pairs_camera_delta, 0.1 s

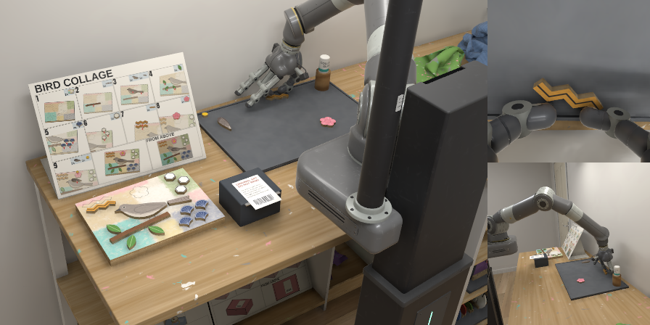R 99 -222 2170, -23 70 68, -81 24 -53, 23, tips 0 -25 158, 30 124 157, 0 21 159, -30 124 157. Base. Camera 1136, 3 -80 -60

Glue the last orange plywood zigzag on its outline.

position x=+6 y=+9 z=-8 rotation rx=-0.2 ry=+6.1 rz=+4.5 grip=+1 thumb thumb_x=+0 thumb_y=+0 thumb_z=+0 index index_x=+0 index_y=+0 index_z=+0 middle middle_x=+0 middle_y=+1 middle_z=+1 ring ring_x=+0 ring_y=-1 ring_z=+1 | base forward=+0 left=+0 turn_left=+0.0
